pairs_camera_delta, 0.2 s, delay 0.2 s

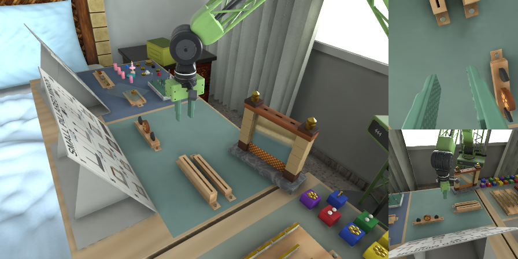R -32 -36 829, -4 81 59, -85 28 -44, 34. Base. Camera 585, 4 -81 -59

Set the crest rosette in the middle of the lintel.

position x=-85 y=+2 z=+49 rotation rx=+0.1 ry=-0.2 rz=+0.3 | base forward=+0 left=+0 turn_left=+0.0
